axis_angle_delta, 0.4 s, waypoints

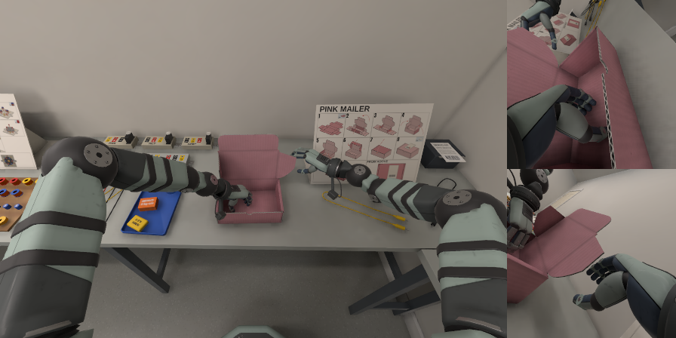R 639 -151 921, 40 59 -71, 40 58 71, 40, tips 13 13 105, 18 66 105, 3 66 105, -10 66 102. L 536 45 815, 1 0 -100, -51 86 0, 43, tips 13 -11 105, 18 -67 105, 3 -66 105, -10 -66 102. Base. Head 0 47. Camera 129 -1 1447, 68 0 -73, 0 -100 0

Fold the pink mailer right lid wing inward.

right position: -4.9 1.5 -0.4; rotation: 0.04 0.02 -1.00 2.0; gripper: 4.0; thumb: 0.0 0.0 0.0; index: 0.0 0.0 0.0; middle: 0.0 0.0 0.0; ring: 0.0 0.1 0.0
left position: -0.2 0.3 -1.5; rotation: -0.85 0.53 0.01 0.3; gripper: 2.8; thumb: 0.1 -1.5 -0.2; index: -0.1 0.7 -0.1; middle: 0.0 0.4 -0.1; ring: 0.0 0.0 0.0
base: 0.0 0.0 0.0
